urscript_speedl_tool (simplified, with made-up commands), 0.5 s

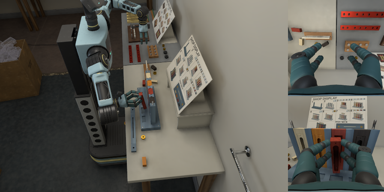R -68 1014 937, 97 -10 23, 23 -2 -97, 21, tips 19 -19 130, 19 18 130, -19 18 130, -19 -19 130. L -39 940 1477, -1 100 0, -9 0 100, 69, tips 18 43 131, 19 -43 131, -19 -43 131, -19 43 131. Base. Camera 1180, -3 73 68, 100 4 0

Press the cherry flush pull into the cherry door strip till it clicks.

right: speedl(in_tool([-0.004, 0.006, 0.027, -0.02, -0.03, 0.02]), a=5)
right: rq_move(241)
right: set_thumb([0.000, 0.000, 0.000])
right: set_index([0.000, 0.000, 0.000])
right: set_middle([0.000, 0.000, 0.000])
right: set_ring([0.000, 0.000, 0.000])
left: speedl(in_tool([0.000, 0.000, 0.000, 0.00, 0.00, 0.00]), a=5)
left: rq_move(97)
left: set_thumb([0.000, 0.000, 0.000])
left: set_index([0.000, 0.000, 0.000])
left: set_middle([0.000, 0.000, 0.000])
left: set_ring([0.000, 0.000, 0.000])
set_base([0.000, 0.000, 0.000])
